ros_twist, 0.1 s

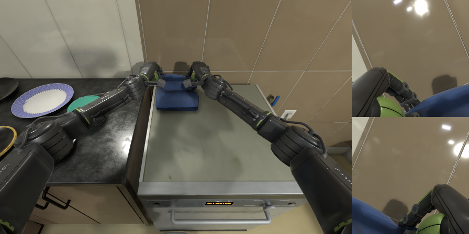R 767 -64 128, 63 34 -70, 74 0 67, 2, tips 13 33 126, 24 46 124, 7 52 127, -10 43 56, -22 42 51. L 766 74 128, 63 -34 -70, -75 0 -67, 3, tips 18 -34 125, 24 -53 126, 7 -51 126, -10 -43 56, -22 -42 51. Base. Head 0 46. Camera 106 0 529, 69 0 -72, 0 -100 0

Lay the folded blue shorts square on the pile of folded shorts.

right_twist: {linear: {x: -0.053, y: -0.009, z: -0.047}, angular: {x: 0.00, y: 0.13, z: -0.01}}
right_gripper: {position: 0.000}
right_thumb: {thumb_x: 0.007, thumb_y: 0.018, thumb_z: -0.010}
right_index: {index_x: 0.000, index_y: 0.000, index_z: 0.000}
right_middle: {middle_x: 0.000, middle_y: 0.000, middle_z: 0.000}
right_ring: {ring_x: 0.000, ring_y: 0.000, ring_z: 0.000}
right_little: {little_x: 0.000, little_y: 0.000, little_z: 0.000}
left_twist: {linear: {x: -0.051, y: -0.004, z: -0.060}, angular: {x: -0.01, y: 0.08, z: 0.01}}
left_gripper: {position: 0.000}
left_thumb: {thumb_x: 0.000, thumb_y: 0.000, thumb_z: 0.000}
left_index: {index_x: 0.000, index_y: 0.000, index_z: 0.000}
left_middle: {middle_x: 0.000, middle_y: 0.000, middle_z: 0.000}
left_ring: {ring_x: 0.000, ring_y: 0.000, ring_z: 0.000}
left_little: {little_x: 0.000, little_y: 0.000, little_z: 0.000}
cmd_vel: {linear: {x: 0.000, y: 0.000}, angular: {z: 0.00}}
head: {pan: 0.00, tilt: 0.00}
